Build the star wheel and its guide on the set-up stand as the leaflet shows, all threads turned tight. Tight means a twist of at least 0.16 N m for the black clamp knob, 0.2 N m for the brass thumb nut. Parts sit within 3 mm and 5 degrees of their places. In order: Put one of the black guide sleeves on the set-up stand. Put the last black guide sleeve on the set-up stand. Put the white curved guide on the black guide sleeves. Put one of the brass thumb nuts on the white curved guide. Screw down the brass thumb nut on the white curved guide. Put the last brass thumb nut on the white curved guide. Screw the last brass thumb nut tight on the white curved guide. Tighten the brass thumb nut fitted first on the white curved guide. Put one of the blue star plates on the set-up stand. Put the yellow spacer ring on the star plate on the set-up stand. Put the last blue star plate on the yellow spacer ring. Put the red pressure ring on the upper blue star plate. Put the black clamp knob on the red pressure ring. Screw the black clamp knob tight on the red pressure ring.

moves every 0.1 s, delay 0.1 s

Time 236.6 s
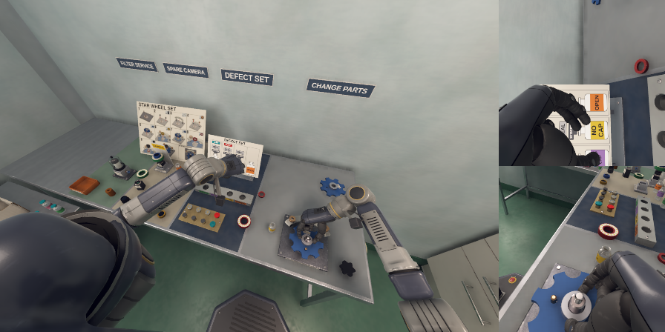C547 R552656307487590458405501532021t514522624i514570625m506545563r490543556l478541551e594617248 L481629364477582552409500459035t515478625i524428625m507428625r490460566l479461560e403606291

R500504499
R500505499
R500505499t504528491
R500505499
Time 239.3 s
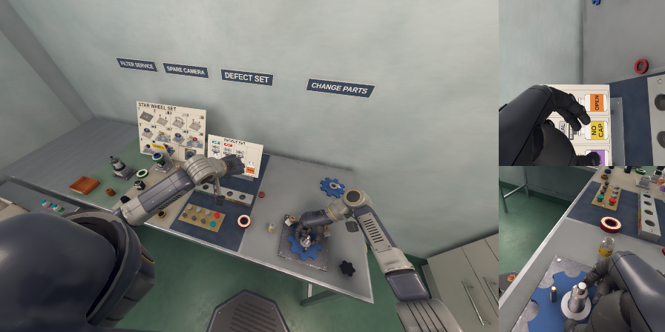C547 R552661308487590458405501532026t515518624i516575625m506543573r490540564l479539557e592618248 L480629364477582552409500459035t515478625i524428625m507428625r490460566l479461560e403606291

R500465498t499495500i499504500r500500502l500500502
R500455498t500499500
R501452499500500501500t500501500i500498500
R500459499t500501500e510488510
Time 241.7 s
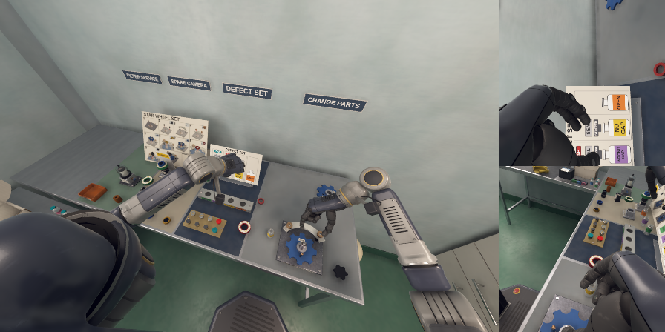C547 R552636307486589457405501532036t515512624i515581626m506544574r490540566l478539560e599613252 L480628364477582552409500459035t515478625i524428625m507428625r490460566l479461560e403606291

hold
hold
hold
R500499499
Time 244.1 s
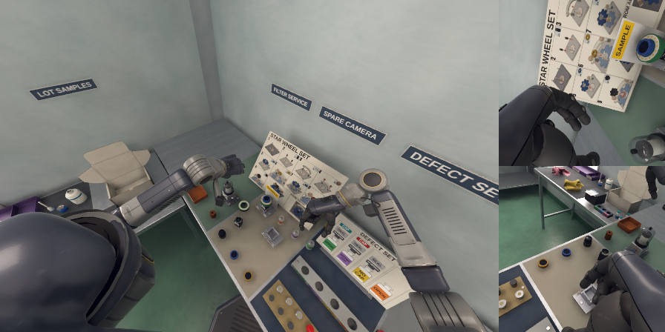C547 R553637306486589457405501532036t515512624i515581626m506544574r490540566l478539560e600613247 L481629363477583551409500459035t515478625i524428625m507428625r490460566l479461560e405605288

B507507510
hold
hold
hold
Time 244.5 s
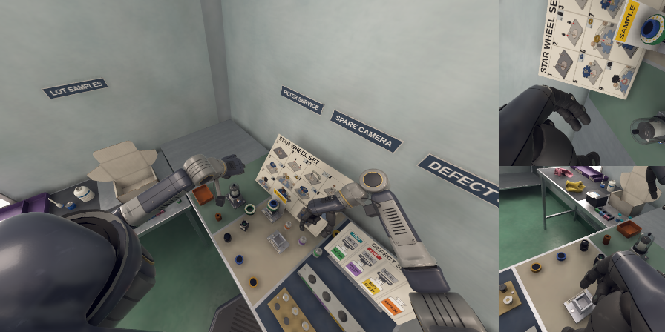C547 R553637307486589457405501532036t515512624i515581626m506544574r490540566l478539560e599613250 L481629363477583552409500459035t515478625i524428625m507428625r490460566l479461560e404606290

hold
hold
hold
hold
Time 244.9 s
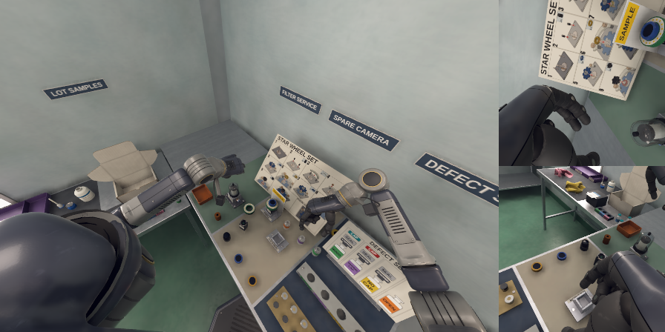C547 R552637308486589457405500532036t515512624i515581626m506544574r490540566l478539560e598613251 L481629364477583552409500459035t515478625i524428625m507428625r490460566l479461560e403605291

hold
hold
R501498498
R504492499500504500500
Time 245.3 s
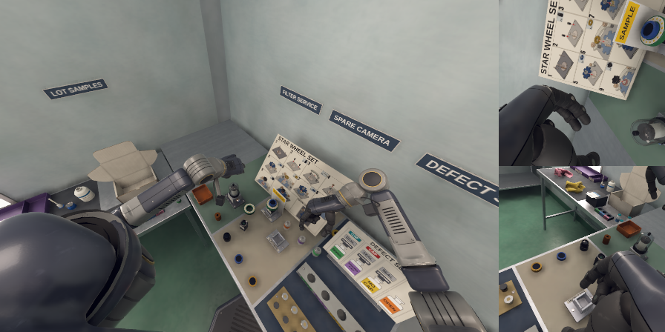C547 R552637307486589458405501532036t515512624i515581626m506544574r490540566l478539560e598613251 L480629364477582552409500459035t515478625i524428625m507428625r490460566l479461560e403605291

R509486500499510501500
R520486499499519501500
R529490497498528502500
R535491497498534503500
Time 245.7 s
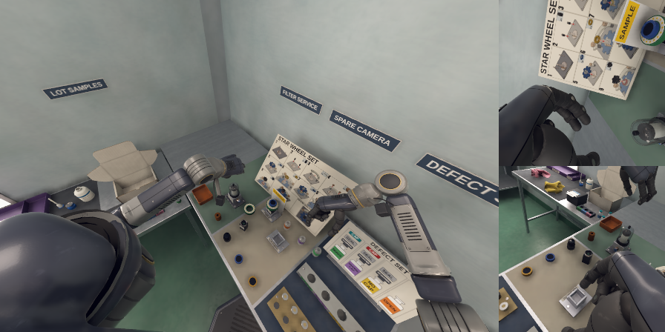C547 R559632307477589460414500551036t515512624i515581626m506544574r490540566l478539560e600614247 L481629364477583552409500459035t515478625i524428625m507428625r490460566l479461560e403605290

R536491497498535503500
R534492497498534502500e493510470
R531494498498532502500
R522501498498523502500
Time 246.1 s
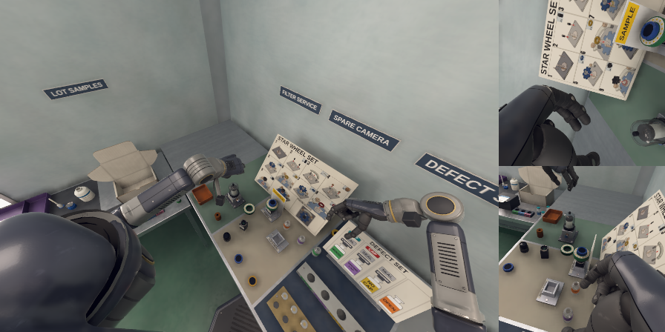C547 R573628308456586476451499587036t515512624i515581626m506544574r490540566l478539560e596619233 L480629364477582552409500459035t515478625i524428625m507428625r490460566l479461560e403605291

R511508498499512501500
R504507499500505500500
hold
R500500499
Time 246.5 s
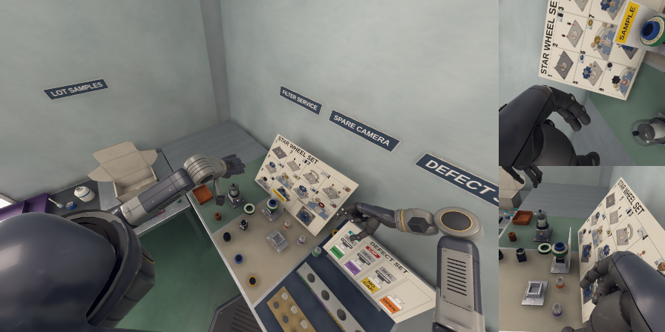C547 R577630308450585483468500595036t515512624i515581626m506544574r490540566l478539560e592623227 L481629364477582552409500459035t515478625i524428625m507428625r490460566l479461560e403605291

hold
hold
Re513492493
Re525483486
Re529478484
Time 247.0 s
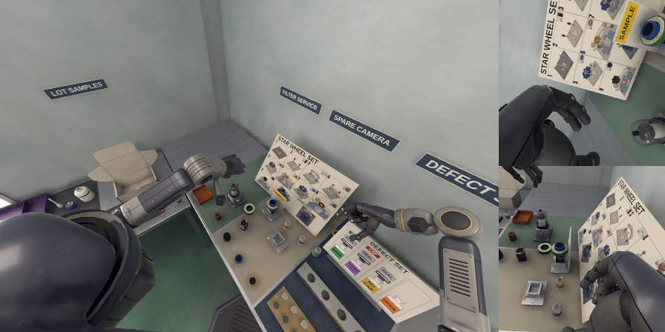C547 R577630308451585483467500594036t515512624i515581626m506544574r490540566l478539560e594621226 L481629364477583552409500459035t515478625i524428625m507428625r490460566l479461560e403605291

Re528475485
Re528472487
Re528469489
Re527466491
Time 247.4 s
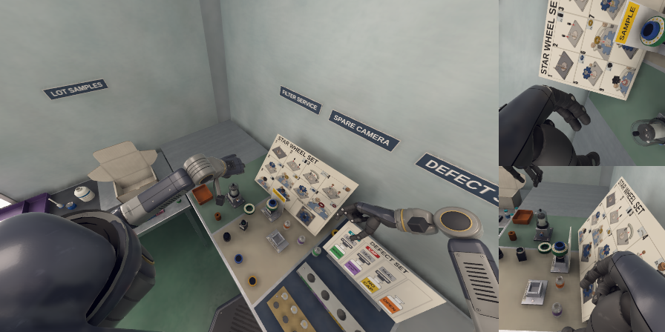C547 R577630308451585483467500594036t515512624i515581626m506544574r490540566l478539560e606611219 L480629364477582552409500459035t515478625i524428625m507428625r490460566l479461560e403605291

Re525463493
Re523462496
Re521461499
R499499499e519460502
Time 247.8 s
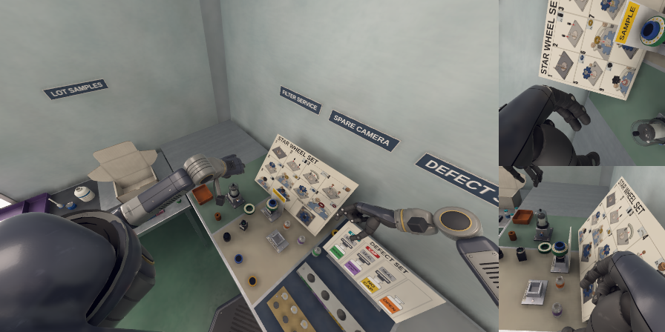C547 R577631308451585483467500594036t515512624i515581626m506544574r490540566l478539560e617595215 L480629364477582552409500459035t515478625i524428625m507428625r490460566l479461560e403605291

Re517458504
Re514458507
Re511460508
Re507470508
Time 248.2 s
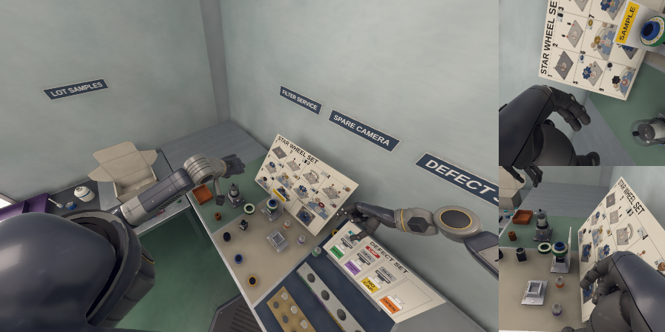C547 R577630308451585483467500594036t515512624i515581626m506544574r490540566l478539560e625577216 L480629364477582552409500459035t515478625i524428625m507428625r490460566l479461560e403605291

hold
hold
R504493503
R512489508
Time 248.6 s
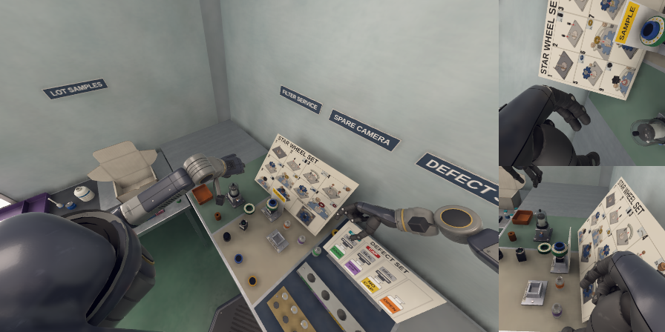C547 R577630308450585483467500594036t515512624i515581626m506544574r490540566l478539560e626568218 L480628364477582552409500459035t515478625i524428625m507428625r490460566l479461560e403605291

R527495520e501501518
R539505530e500507530
R541517532e497517533
R535529527e494523532
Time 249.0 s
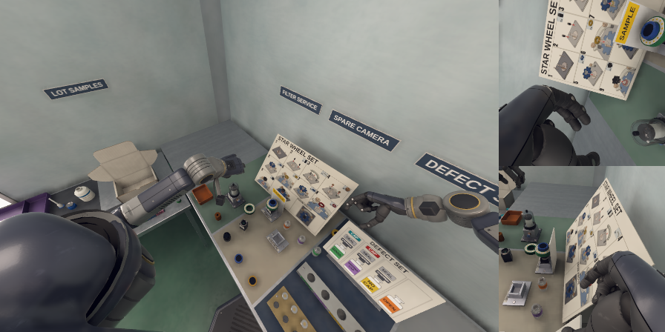C547 R591630318450585483467500594036t515512624i515581626m506544574r490540566l478539560e627570226 L481629364477582552409500459035t515478625i524428625m507428625r490460566l479461560e403605291

R522541515e493524526
R509548505
R502551500500500499500
R500552499e487529514
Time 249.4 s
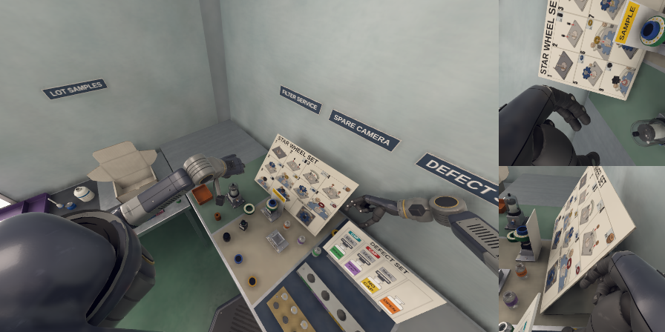C547 R599648324450585483467500594036t515512624i515581626m506544574r490540566l478539560e623580236 L480629364477582552409500459035t515478625i524428625m507428625r490460566l479461560e403605291

R499552499e485527516
R499551499e483527517
R500547500e482525518
R500541499e482521519
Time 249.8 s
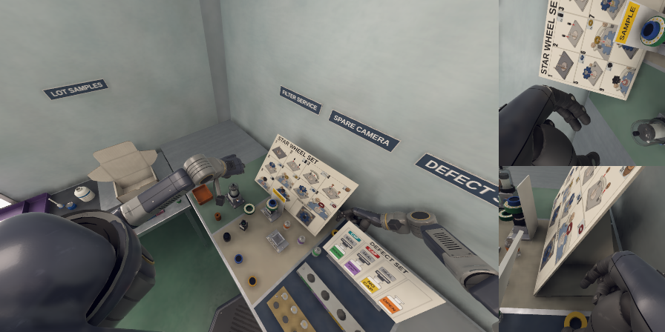C547 R599671324450585482467500594036t515512624i515581626m506544574r490540566l478539560e617593242 L480629364477582552409500459035t515478625i524428625m507428625r490460566l479461560e403605291

R499527499
R499514498
R499505498
hold
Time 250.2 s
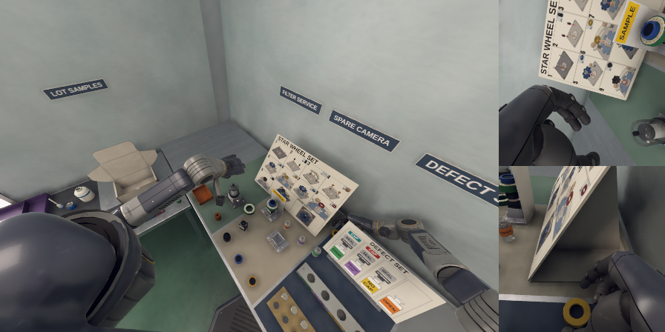C547 R599682324450585483467500594036t515512624i515581626m506544574r490540566l478539560e611600248 L480629364477582552409500459035t515478625i524428625m507428625r490460566l479461560e403606290

hold
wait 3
R499498500
hold
hold
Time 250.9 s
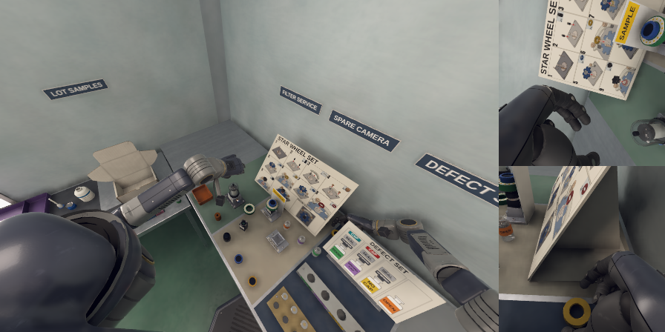C547 R599682324451585483467500594036t515512624i515581626m506544574r490540566l478539560e611600248 L480629364477582552409500459035t515478625i524428625m507428625r490460566l479461560e403606291

hold
R499506499
R499513499
R499514499
R499511499
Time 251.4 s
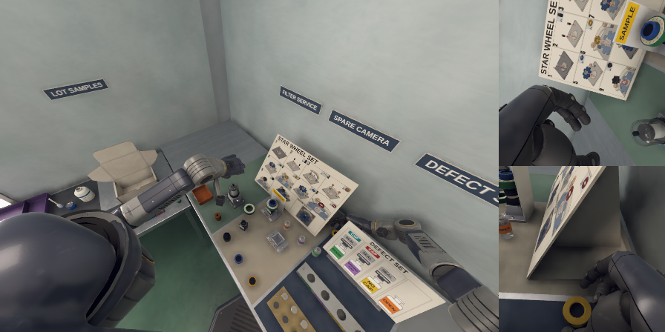C547 R599685324451585483467500594036t515512624i515581626m506544574r490540566l478539560e609601250 L480629364477582552409500459035t515478625i524428625m507428625r490460566l479461560e403606291

R499505499
R499501499
hold
Rt500504500i500496500
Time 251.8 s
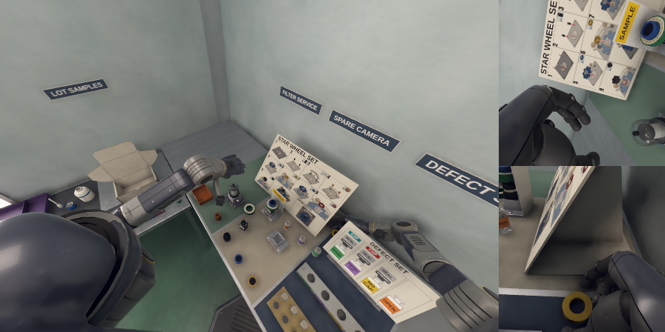C547 R599688324451585483467500594036t516512624i515581626m506544574r490540566l478539560e607603252 L480629364477582552409500459035t515478625i524428625m507428625r490460566l479461560e403606291

Ri500495500
hold
Rt499504500i500495500
Rt499504500i500494500
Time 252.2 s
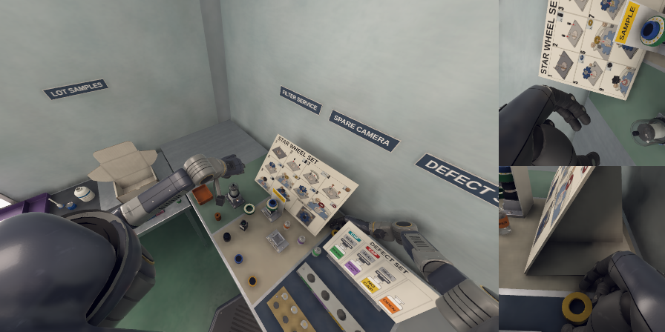C547 R599688324450585483467500594031t516515624i515578626m506544574r490540566l478539560e607603252 L481629364477582552409500459035t515478625i524428625m507428625r490460566l479461560e403606291

Rt499504500i500494500
Rt499504500i499494500
Rt499504500i499493500
Rt499505500i499492499
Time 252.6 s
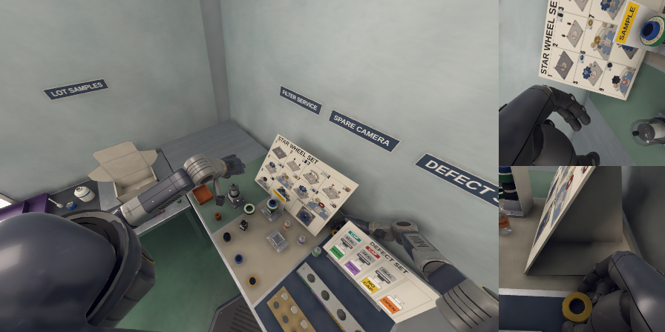C547 R599688325450585483467500594025t516518625i515573626m506544574r490540566l478539560e607603252 L480629364477582552409500459035t515478625i524428625m507428625r490460566l479461560e403606291

Rt499505500i500491499
Rt500504499
Rt500512497i502486496m500500498r500500498l501500498
Rt501520495i503478493m500500497r500500497
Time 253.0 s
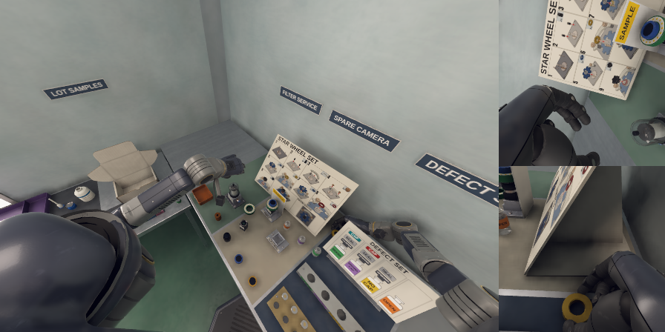C547 R599687325450585483467500594022t515520625i515570626m506544574r490540566l478539560e607603252 L481629364477582552409500459035t515478625i524428625m507428625r490460566l479461560e403606291

Rt501523494i503477492m500500497r500500497l501500497
Ri503478493m500500497r500500497l501500497
Rt501522495m500500497r500500497
Rm500500497r500500497l501500498
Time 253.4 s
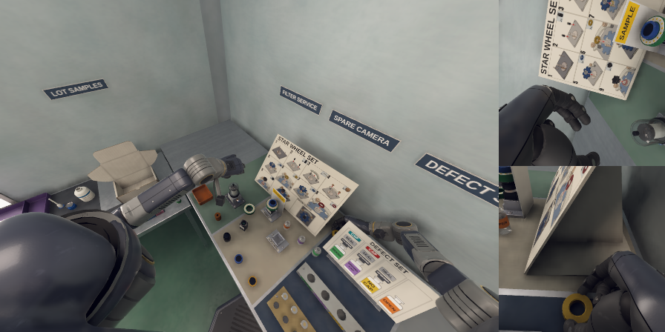C547 R599688324450585483467500594021t515520624i515568625m506544570r490540562l479539556e607603252 L480629364477582552409500459035t515478625i524428625m507428625r490460566l479461560e403606291

Rm500500497r500500497l500500498
hold
Rm500500497r500501497l500500498
hold
R500498498m500500497l500501498
R500489498
R500475499t501520496i503482495m500501498r499501499l500501499
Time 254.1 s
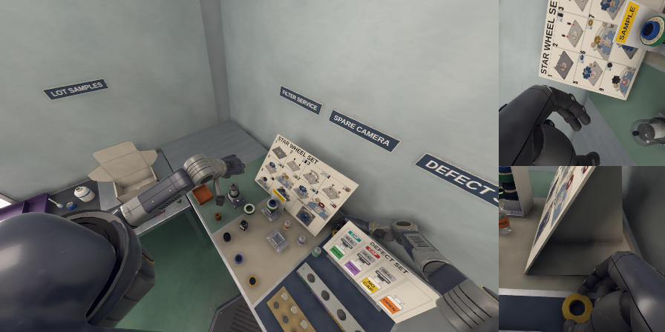C547 R599687324451585483467500594021t515520624i515568625m507544564r490541558l479539552e608603252 L480629364477582552409500459035t515478625i524428625m507428625r490460566l479461560e403606291

R500456499t500513497i502488497l500501499e523478479
R500441499t500511498i502490498r500501499e527469476
R499434498t501512498i502489498r500501499l500501499e525465478
R499432498t501515498i502486497r500502499e520465482
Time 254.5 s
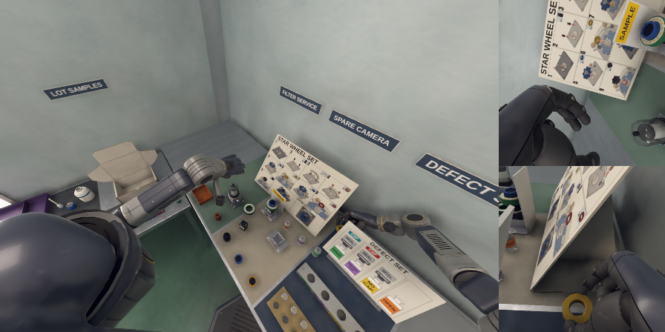C547 R599670324451585483467500594022t515520624i515568625m506545562r490541557l478541551e617594243 L480629364477582552409500459035t515478625i524428625m507428625r490460566l479461560e403605291

R498431498500500501500t501517497i502484496l500501500e517463486
R494433496t501518496i502481495e514463486
R482443487t502520495i503479494e511467481
R469455476t502523494i503477493e507474471
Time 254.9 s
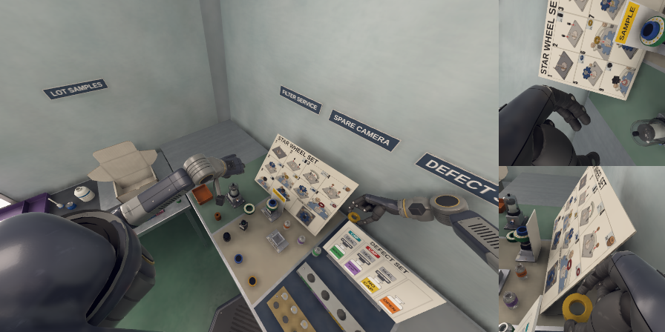C547 R598641324451585483467500595021t515520624i515569626m506545562r490543556l478542551e625577234 L480629364477582552409500459035t515478625i524428625m507428625r490460566l479461560e403605291

R458472467e504481468
R455486465e501488472
R466500473e499498481
R480509485e499503492
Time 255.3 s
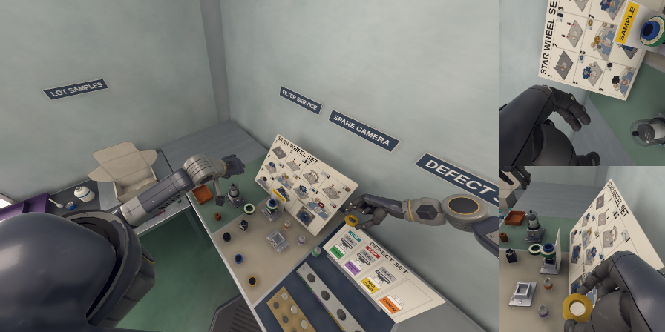C547 R582628312451585483467500595021t515521624i514568626m506545562r490543556l478542551e627568221 L480629364477582552409500459035t515478625i524428625m507428625r490460566l479461560e403606291

R491509494t502518496i504481494
Rt501512498i502487497
R500500500t501510498i502489497
hold
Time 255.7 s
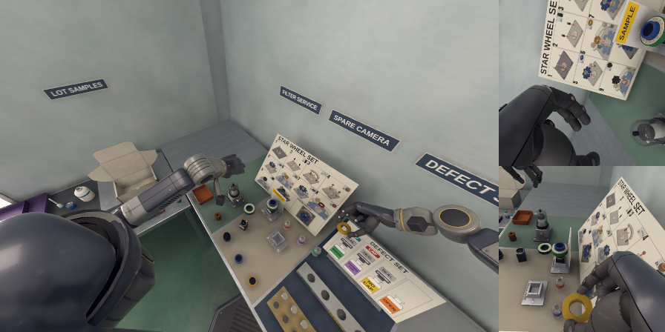C547 R577630308450585483467500595021t515520624i515568626m506545562r490543556l478542551e626569218 L480629364477583552409500459035t515478625i524428625m507428625r490460566l479461560e403605291

hold
Ri501490498e497517497
Re493533494
Re489540494
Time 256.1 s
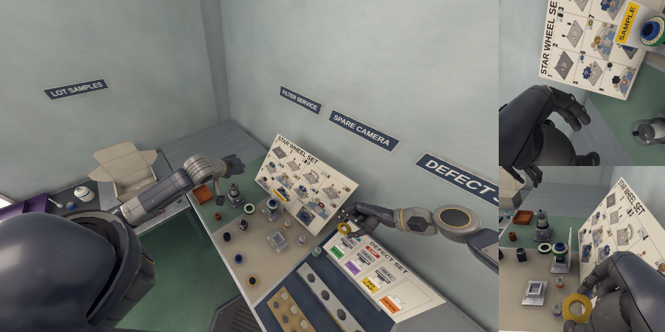C547 R577630308450585483467500594022t515520624i515568625m506545562r490543556l478542551e626572218 L480629364477582552409500459035t515478625i524428625m507428625r490460566l479461560e403605291

Re486541496
Re484541498
Re482540501
Re480539504
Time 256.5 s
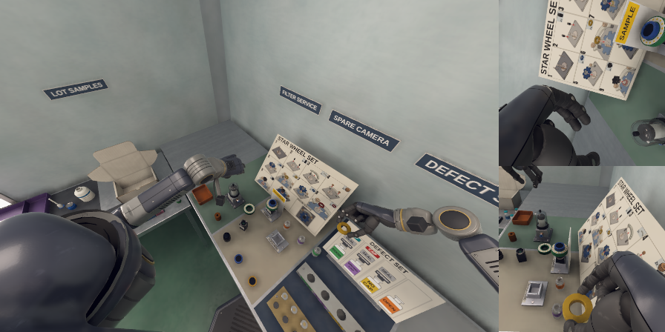C547 R577631308450585483467500594022t515520624i515569626m506545562r490543556l478542551e620589215 L480629364477582552409500459035t515478625i524428625m507428625r490460566l479461560e403606291

Re477538507
Re475536509
Re474533512
Re474530514
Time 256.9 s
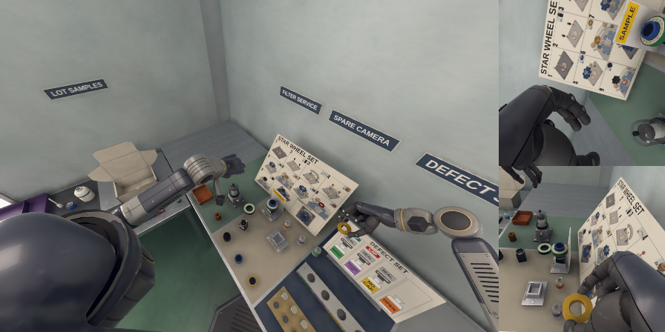C547 R577630308450585483467500595022t515520624i515569626m506545562r490543556l478542551e610606217 L481629364477582552409500459035t515478625i524428625m507428625r490460566l479461560e403605291

Re474527515
Re479519513
hold
hold
